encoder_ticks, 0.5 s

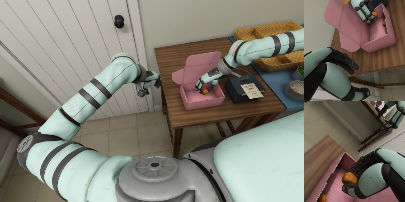R joints 66 61 -73 120 88 -49 14, 400 -80 97, -1 2 -100, 29 96 1, 19, tips 12 24 104, 18 55 105, 3 55 105. L joints 51 61 -43 119 95 -73 15, 449 143 153, 8 4 -100, -42 91 0, 40, tips 12 -13 104, 18 -65 105, 4 -66 105. Torso joints 257. Base. Camera 50 226 614, 59 -11 -80, -30 -95 -9
2801,2737,1218,3412,3044,1486,2203,19,12,24,104,18,55,105,3,55,105,2625,2747,1564,3402,3125,1218,2215,40,12,-13,104,18,-65,105,4,-66,105,257,0,0,2048

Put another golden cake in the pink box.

2734,2628,1182,3313,2936,1518,2197,4,12,27,104,18,52,104,3,54,105,2624,2747,1564,3403,3125,1219,2214,40,12,-13,104,18,-66,105,4,-66,105,257,0,0,2048
